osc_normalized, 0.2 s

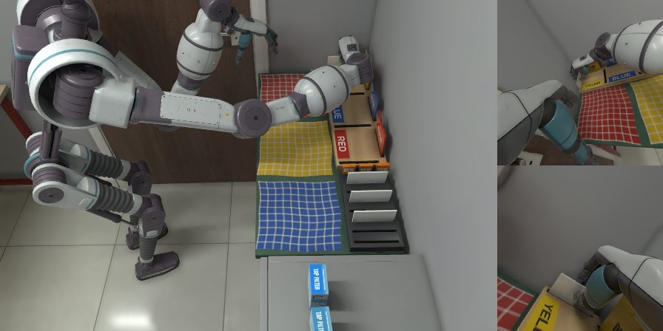R 1009 -57 75, 25 50 -83, 36 75 56, 9, tips 21 44 153, 30 73 154, 6 73 154. L 654 -28 202, 0 0 -100, -100 0 0, 119, tips 21 14 152, 30 -130 154, 6 -130 154. Base. Camera 192 -1179 1125, 20 59 -78, 91 -41 -8

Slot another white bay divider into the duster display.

[-0.005, -0.007, 0.037, 0.000, 0.000, 0.000, 0.85, 0.000, 0.000, 0.000, 0.000, 0.000, 0.000, 0.000, 0.000, 0.000, 0.000, 0.000, 0.000, 0.000, 0.000, 0.000, -1.00, 0.000, 0.000, 0.000, 0.000, 0.000, 0.000, 0.000, 0.000, 0.000, 0.000, 0.000, 0.000]
